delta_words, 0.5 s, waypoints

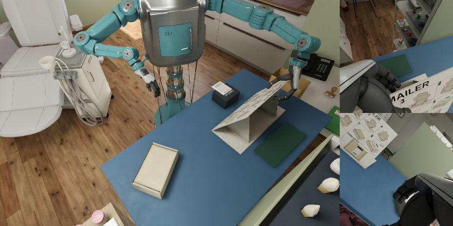R -129 716 733, 14 97 -18, 58 -22 -78, 58, tips 15 10 124, 21 83 126, 5 83 125. L 429 641 623, -71 70 3, -51 -55 66, 44, tips 15 -18 124, 21 -77 125, 5 -77 125. Base. Camera 898, -5 77 63, 100 6 0

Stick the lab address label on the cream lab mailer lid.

R close 1t500500500i500500500m500500500 L right 21 up 37 tipnear 7 ccw 4 tipright 7t500500500i500501500m500500500 B500500500
